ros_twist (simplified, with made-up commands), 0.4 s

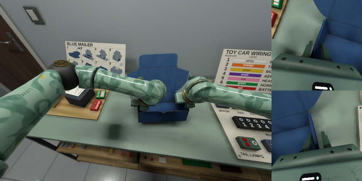R 536 -189 885, 45 -8 -89, 12 -98 15, 30. L 488 41 882, 36 26 -89, 27 -95 -17, 30. Base. Head 8 46. Camera 170 11 1318, 69 10 -72, 14 -99 0

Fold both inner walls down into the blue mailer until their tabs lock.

right_twist: {linear: {x: -0.022, y: -0.034, z: 0.027}, angular: {x: 0.01, y: 0.00, z: -0.02}}
right_gripper: {position: 0.030}
left_twist: {linear: {x: -0.020, y: 0.027, z: 0.034}, angular: {x: 0.00, y: 0.00, z: -0.01}}
left_gripper: {position: 0.030}
cmd_vel: {linear: {x: 0.000, y: 0.000}, angular: {z: 0.000}}
head: {pan: 0.00, tilt: 0.00}
